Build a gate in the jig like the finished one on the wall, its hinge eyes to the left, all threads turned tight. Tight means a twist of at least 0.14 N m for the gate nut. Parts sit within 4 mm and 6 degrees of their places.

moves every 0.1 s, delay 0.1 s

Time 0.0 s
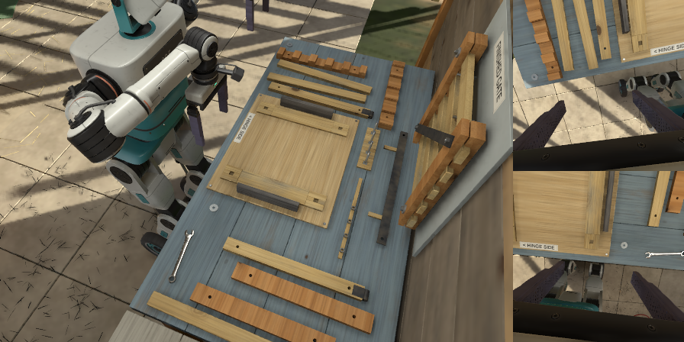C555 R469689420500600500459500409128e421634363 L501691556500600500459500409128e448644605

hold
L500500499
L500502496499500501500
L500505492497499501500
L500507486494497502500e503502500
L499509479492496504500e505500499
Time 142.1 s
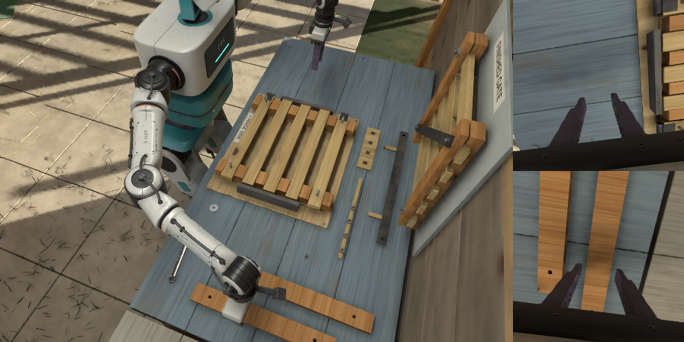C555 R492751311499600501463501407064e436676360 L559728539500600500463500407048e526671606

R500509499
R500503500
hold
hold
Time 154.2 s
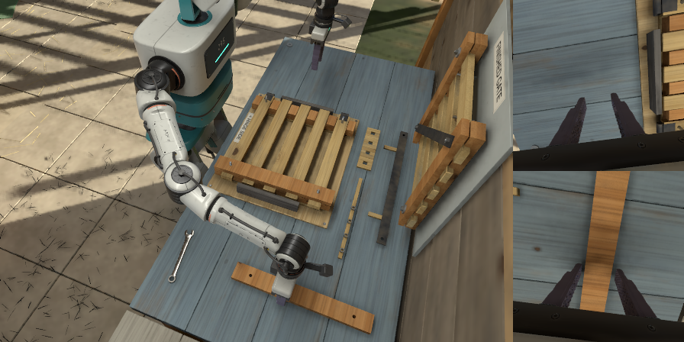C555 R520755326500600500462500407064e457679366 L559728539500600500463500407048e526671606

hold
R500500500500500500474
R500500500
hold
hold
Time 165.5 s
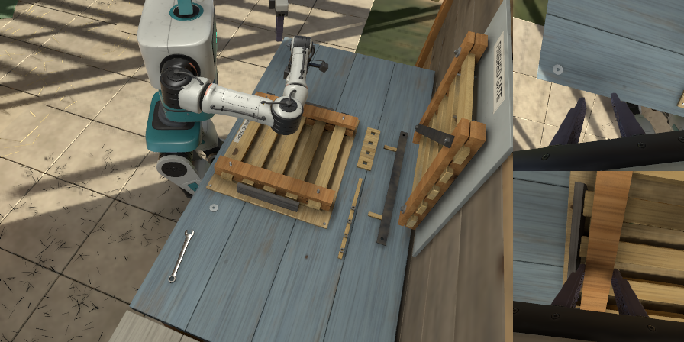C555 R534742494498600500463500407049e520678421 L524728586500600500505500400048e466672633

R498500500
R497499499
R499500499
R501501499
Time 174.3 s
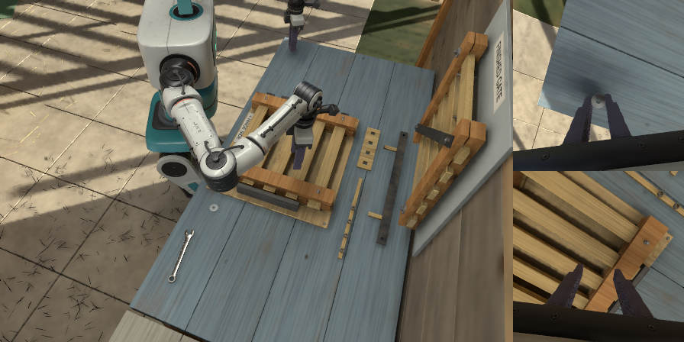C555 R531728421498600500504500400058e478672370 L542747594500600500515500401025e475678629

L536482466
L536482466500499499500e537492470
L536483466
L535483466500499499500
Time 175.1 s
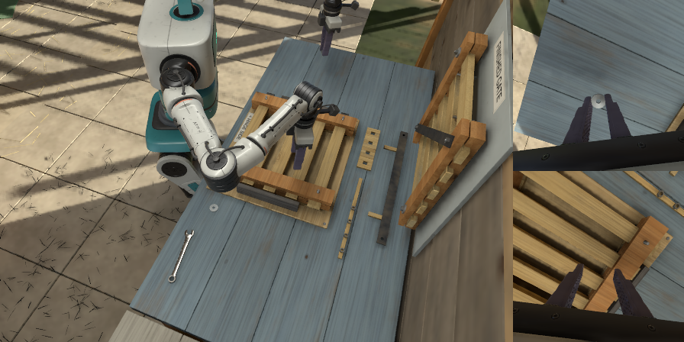C555 R531728421498600500504500400058e478672370 L571732565499600500518500402025e506673601

hold
hold
L500501500 B500500499
B500500493
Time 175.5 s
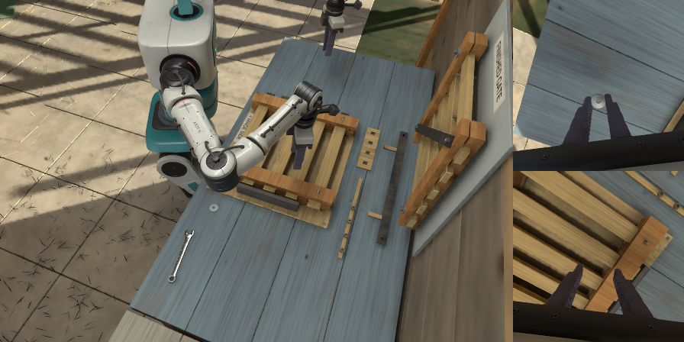C555 R531728421498600500504500400058e478672370 L573732564500600500518500402025e507672599

B500500481
L500500499 B500500466
R499500499 B500500454
R499500499 L500499498 B500500444
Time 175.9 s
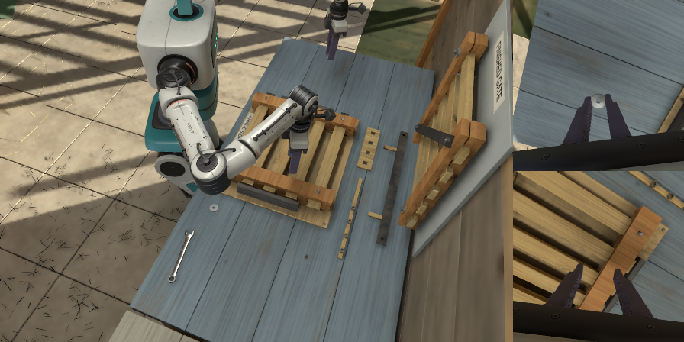C555 R526728415497600500499500400058e471672367 L576732556500600500512500401025e512673595

B500500436
B500500431
R499500499 L500500499 B500500429
B500500429
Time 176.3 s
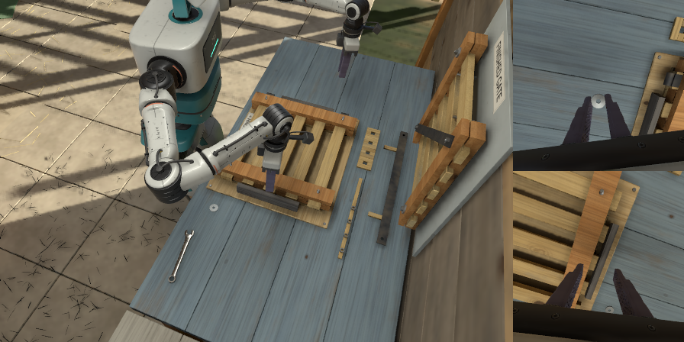C555 R511728400498600501482500402058e445672362 L583732531500600500496500400025e529673577

R500500500 B500500432
B500500438
B500500447
L500500501 B500500457
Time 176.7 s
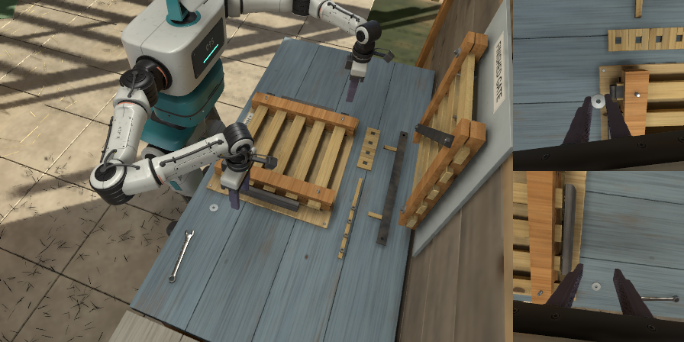C555 R485728384498600501459500409058e415672362 L586732493500600500472500404025e543673554

B500500470
R501500501 L501500501 B500500484
R502500501500500500500 L501500502
hold
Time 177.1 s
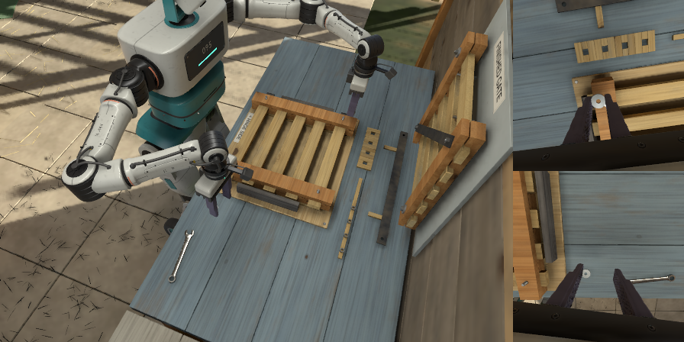C555 R473728379498600502450500413058e402672364 L585732478500600500463500407025e548673542

hold
hold
L491504498
L483508497
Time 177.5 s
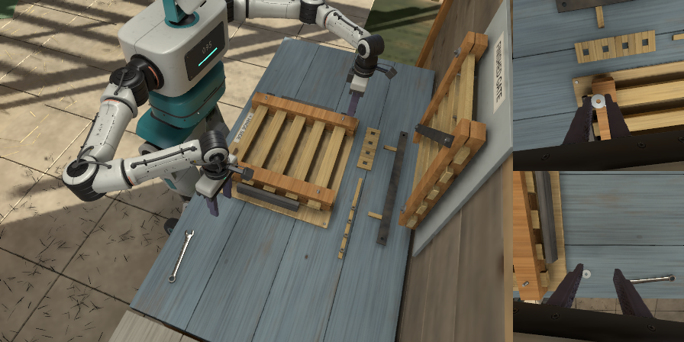C555 R474728379498600502451500413058e402672364 L585732478500600500463500407025e548673543

L484510498
L490509498
L496506499
L499502499
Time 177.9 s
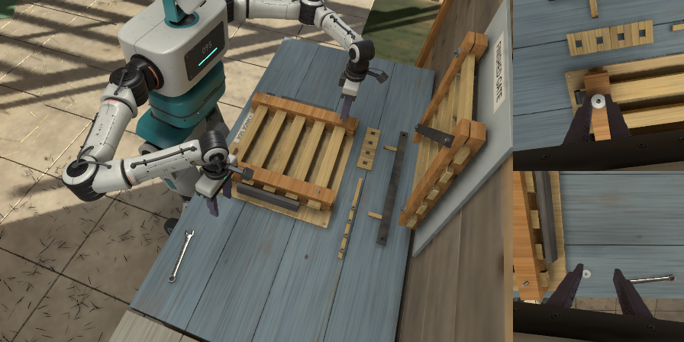C555 R474728379498600502451500413058e402672364 L579736477500600500463500407025e548675545

L500500500500499500500
hold
L500500500
hold
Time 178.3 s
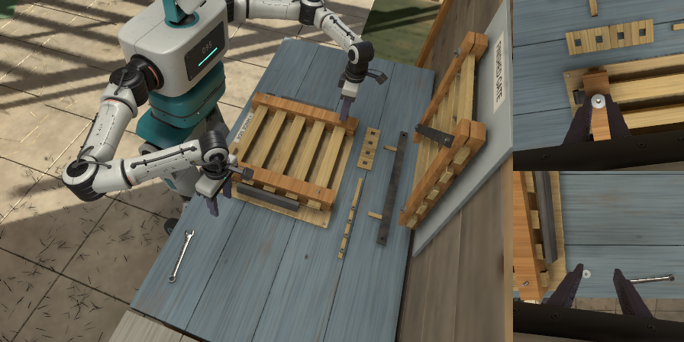C555 R474728379498600502451500413058e402672364 L579736477500600500464500407025e548675545

L500501500
L500502500
L500503500
L500505500
L500506500
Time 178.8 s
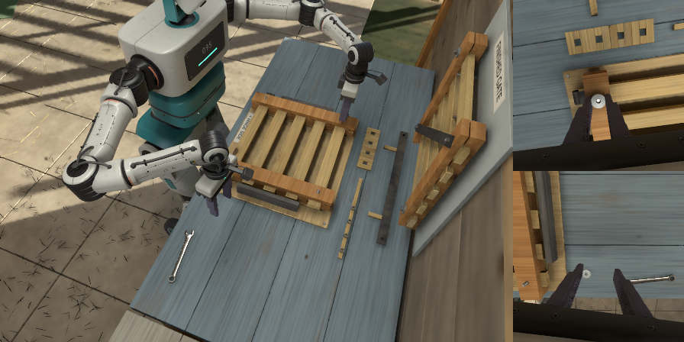C555 R474728379498600502451500413058e402672364 L579737477500600500464500407025e548676545

L500506500
L500505500
L500505500
L500504500
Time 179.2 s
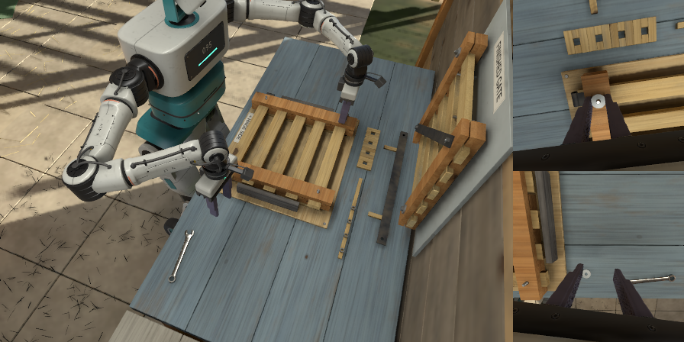C555 R474728379498600502451500413058e402672364 L579739477500600500464500407025e548677545

hold
hold
L500501500500500500511
hold
hold
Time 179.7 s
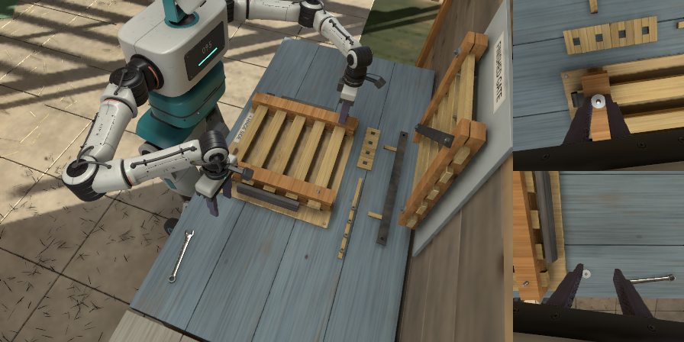C555 R474728379498600502451500413058e402672364 L579740477500600500464500407029e548677545

hold
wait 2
R491503514500503499482 L500492501
R483506527499507499500 L498482504
R479507531499508499500 L491479518500502500500
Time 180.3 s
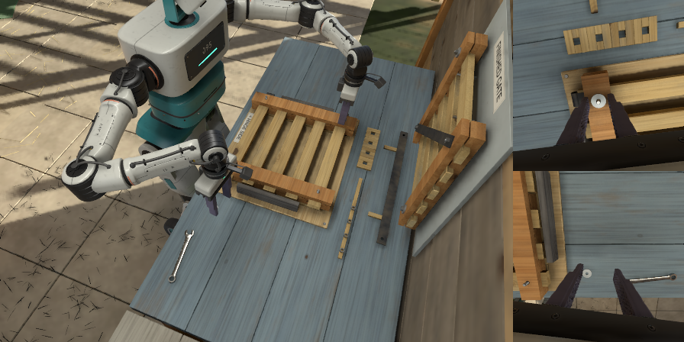C555 R472729382499600502449501414058e400672364 L579739477500600500464500407036e548677545

R481506529499507499500 L484485532500503500500
R489503518500504500500 L480490540500503500500e495494545
R497501506 L478493543500504501500
L477494544500505501500
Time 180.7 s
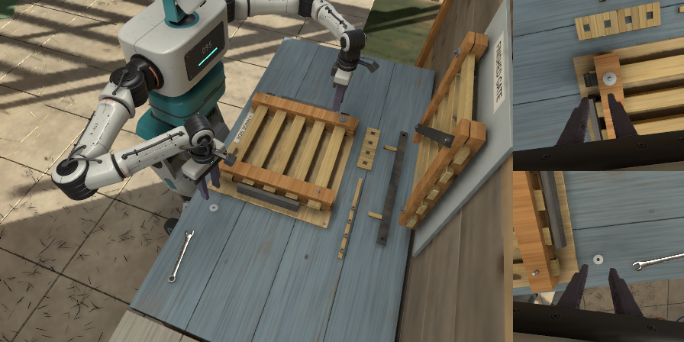C555 R465731393500600499441500419040e396672365 L573732489501600500460500408036e547674559

L476495545500505501500
L476495545500505501500
L477494544501505501500
L479495540501504501500
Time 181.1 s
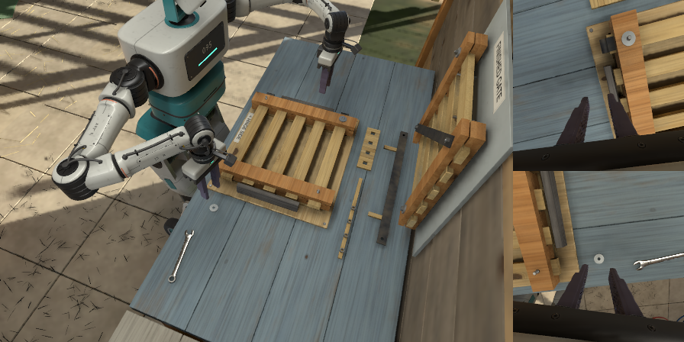C555 R465731393500600500441500419040e396672365 L562729509501600499454499411036e540673580

L483496534
L490498520
hold
hold
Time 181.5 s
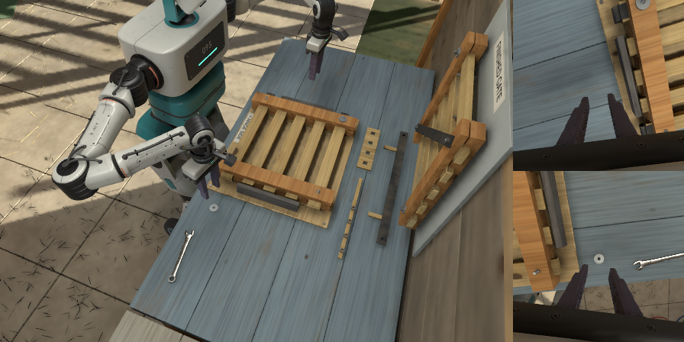C555 R465731393500600500441500419040e396672365 L555727523500600499451500413036e531673594

hold
R500519500
R500538500
R499546499
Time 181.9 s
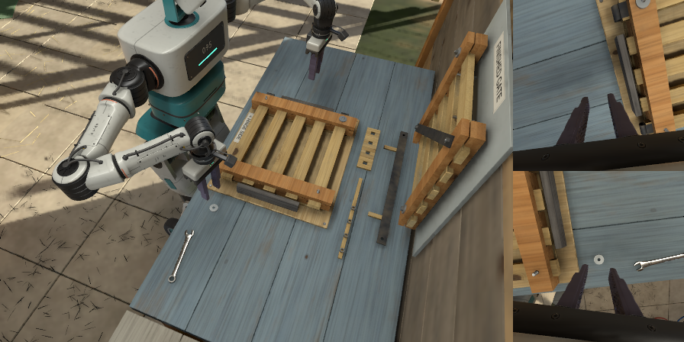C555 R465734393500600500441500419040e396673365 L555728523500600500451500413036e532673593

R500545499 L500500500
R500536500
R500525500
R500512500
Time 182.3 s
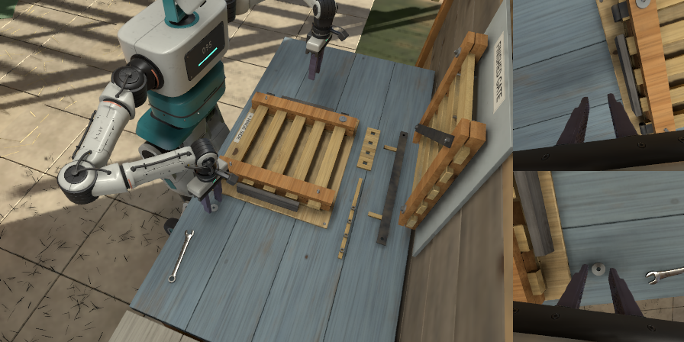C555 R465753393499600500441500419040e396678365 L555728523500600500451500413036e532673593

R500503500
hold
hold
R500500500500500500476
hold
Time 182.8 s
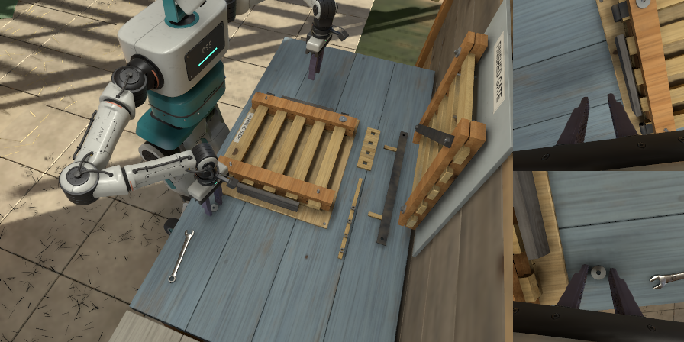C555 R465757393500600500441500419040e396679365 L555728523500600500451500413036e532673593

hold
hold
hold
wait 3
R500491500
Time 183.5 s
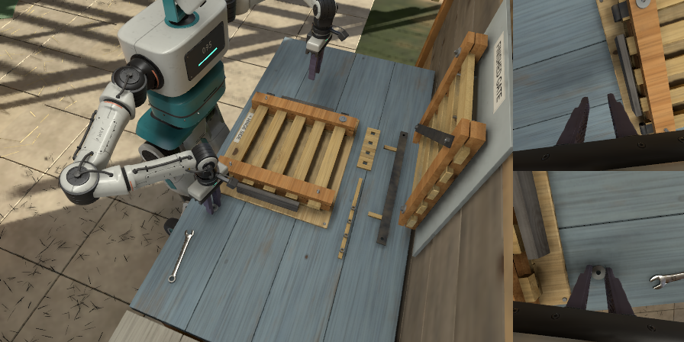C555 R465757393500600500441500419025e396679365 L555728523500600500451500413036e532673593

R501480501
R503469504
R506464510e510490497
R512466520
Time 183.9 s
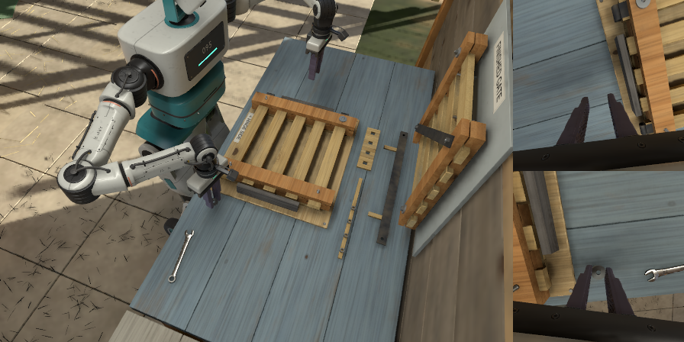C555 R466746394500600500441500419025e396677365 L555728523500600500451500413036e532673593

R517472530
R521482536
R523490539
R522496537
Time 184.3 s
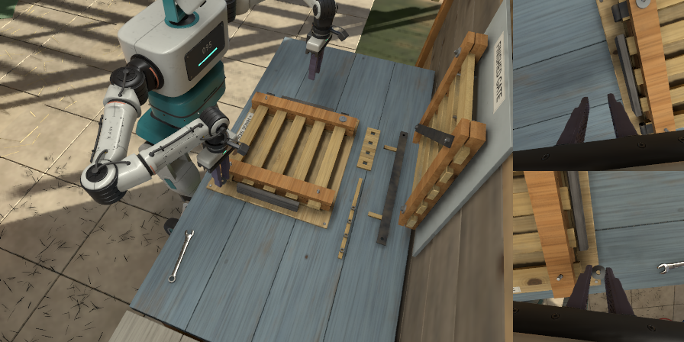C555 R474736408500600500441499419025e411675363 L555728523500600500451500413036e532673593

R519499531
R511500517e520498503
R503500505
hold
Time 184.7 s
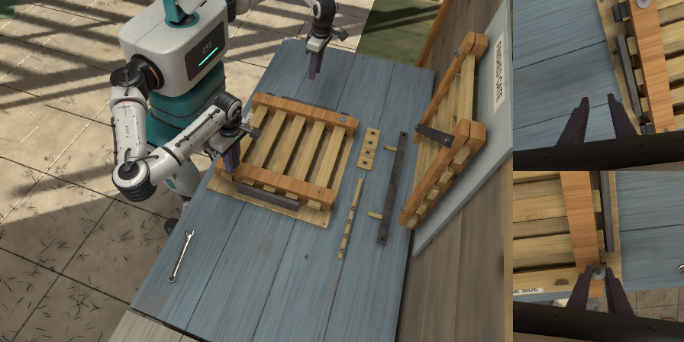C555 R480735419500600500441500419025e428675365 L555728523500600500451500413036e532673593

hold
R498501508
R495502515
R495503515
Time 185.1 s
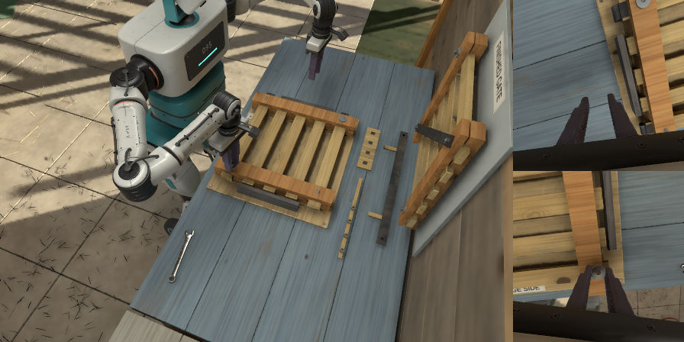C555 R479735421500600500441500420025e429675365 L555728523500600500451500413036e532673593

R496502512
R498501506
R499501502
hold
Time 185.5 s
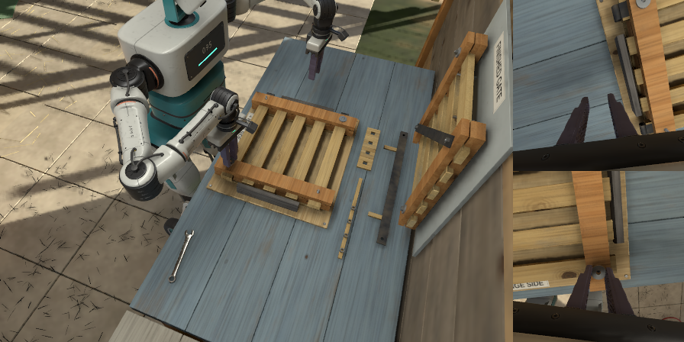C555 R478736425500600500441500419025e432676366 L555728523500600500451500413036e532673593

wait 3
R500501500
R500504500
R500505500
R500505499
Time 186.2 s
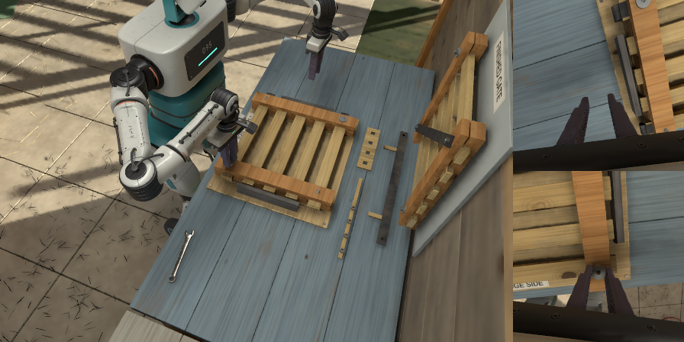C555 R478737425500600500441500419025e432677366 L555728523500600500451500413036e532673593

R500506500
R500506500
R500505500
R500504500
